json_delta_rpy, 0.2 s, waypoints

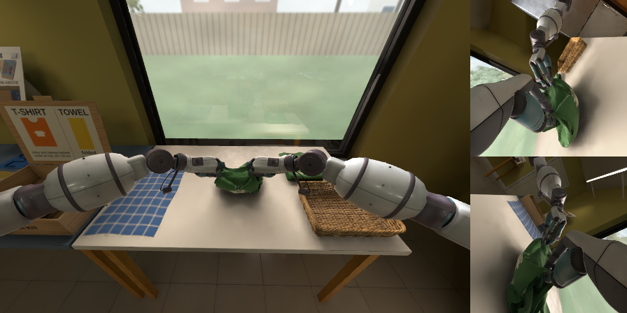R 754 -80 125, 53 30 -79, 4 93 38, 0, tips 19 46 154, 28 65 155, 6 62 154. L 758 79 121, 52 -31 -80, -1 93 -37, 0, tips 22 -45 154, 29 -65 155, 6 -62 153. Base. Head 0 35. Camera 233 0 581, 82 0 -57, 0 -100 0

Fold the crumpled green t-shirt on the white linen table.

{"right": {"position": {"x": -21.3, "y": 0.1, "z": -14.2}, "rotation": {"roll": 0.0, "pitch": 1.0, "yaw": 0.5}, "thumb": {"thumb_x": 5.0, "thumb_y": 29.2, "thumb_z": -11.4}, "index": {"index_x": 1.5, "index_y": -17.7, "index_z": -7.1}, "middle": {"middle_x": 0.6, "middle_y": -8.6, "middle_z": -4.4}}, "left": {"position": {"x": -21.2, "y": 0.0, "z": -14.1}, "rotation": {"roll": 0.0, "pitch": 0.8, "yaw": -0.1}, "thumb": {"thumb_x": 2.8, "thumb_y": -29.4, "thumb_z": -11.6}, "index": {"index_x": -0.3, "index_y": 21.6, "index_z": -9.1}, "middle": {"middle_x": 0.4, "middle_y": 5.9, "middle_z": -3.2}}, "base": {"forward": 0.0, "left": -0.1, "turn_left": 0.0}}
